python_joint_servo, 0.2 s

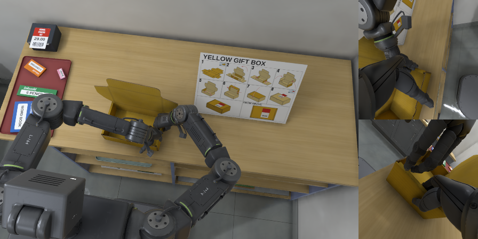R joints 53 39 -75 79 100 -58 -71, 490 -124 40, 0 1 -100, -11 99 1, 3, tips 15 35 102, 18 51 105, 3 50 105, -10 48 101, -23 46 91. L joints 78 6 -102 99 60 -70 61, 393 -100 116, -27 21 -94, -74 58 34, 81, tips 12 11 103, 18 -88 105, 3 -90 105, -11 -90 102, -24 -88 86. Torso joints 841. Base. Camera 76 -266 1303, 35 6 -93, 18 -98 0
right.servo_j([0.921, 0.673, -1.307, 1.380, 1.740, -1.020, -1.239])
right.gripper.move(0.003)
right.move_thumb(0.015, 0.035, 0.102)
right.move_index(0.018, 0.051, 0.105)
right.move_middle(0.003, 0.050, 0.105)
right.move_ring(-0.010, 0.048, 0.101)
right.move_little(-0.023, 0.046, 0.091)
left.servo_j([1.354, 0.111, -1.779, 1.722, 1.051, -1.227, 1.065])
left.gripper.move(0.081)
left.move_thumb(0.012, 0.011, 0.103)
left.move_index(0.018, -0.088, 0.105)
left.move_middle(0.003, -0.090, 0.105)
left.move_ring(-0.011, -0.090, 0.102)
left.move_little(-0.024, -0.088, 0.086)
torso.move(0.841)
base.move(0.000, 0.000, 0.000)

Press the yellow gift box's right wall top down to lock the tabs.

right.servo_j([0.921, 0.671, -1.309, 1.376, 1.737, -1.019, -1.239])
right.gripper.move(0.000)
right.move_thumb(0.013, 0.065, 0.082)
right.move_index(0.016, 0.027, 0.094)
right.move_middle(0.004, 0.040, 0.100)
right.move_ring(-0.010, 0.046, 0.100)
right.move_little(-0.022, 0.045, 0.091)
left.servo_j([1.333, 0.125, -1.796, 1.726, 1.025, -1.210, 1.068])
left.move_thumb(0.012, 0.010, 0.103)
left.move_index(0.018, -0.089, 0.104)
left.move_ring(-0.010, -0.090, 0.102)
left.move_little(-0.024, -0.087, 0.087)
